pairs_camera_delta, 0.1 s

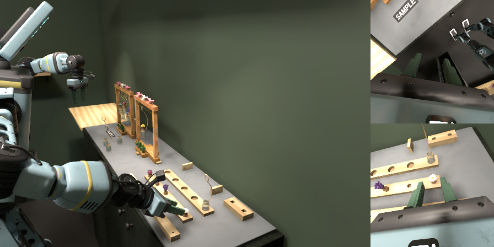R -27 269 901, 70 41 58, 52 27 -81, 38. L -576 -123 1539, -1 96 29, -35 27 -90, 51. Base. Camera 602, 1 -95 -31

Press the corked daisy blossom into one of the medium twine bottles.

R: position x=+16 y=+9 z=+14 rotation rx=-0.1 ry=-0.5 rz=-0.2 | L: position x=+0 y=+0 z=+0 | base forward=+0 left=+0 turn_left=+0.0
